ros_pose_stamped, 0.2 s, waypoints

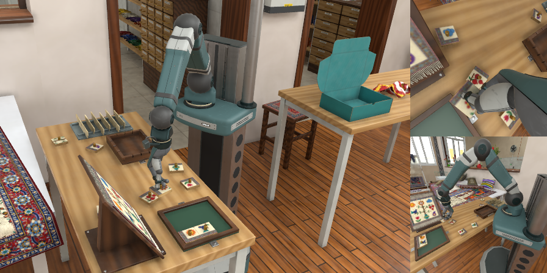R 534 202 91, 12 58 -80, -18 -78 -60, 0, tips 45 48 119, 20 43 118, 5 41 112. Base. Camera 1399 936 864, -74 -49 -46, -58 82 5
pose: {position: {x: 0.5342, y: 0.2021, z: 0.0911}, orientation: {x: -0.943, y: 0.104, z: -0.031, w: 0.313}}
gripper: {position: 0.0000}
thumb: {thumb_x: 0.0448, thumb_y: 0.0484, thumb_z: 0.1189}
index: {index_x: 0.0202, index_y: 0.0428, index_z: 0.1176}
middle: {middle_x: 0.0048, middle_y: 0.0411, middle_z: 0.1120}
base: {forward: 0.0000, left: 0.0000, turn_left: 0.000}

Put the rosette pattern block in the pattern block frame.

pose: {position: {x: 0.5511, y: 0.2562, z: 0.0848}, orientation: {x: -0.937, y: 0.144, z: -0.048, w: 0.314}}
thumb: {thumb_x: 0.0424, thumb_y: 0.0488, thumb_z: 0.1194}
index: {index_x: 0.0201, index_y: 0.0427, index_z: 0.1178}
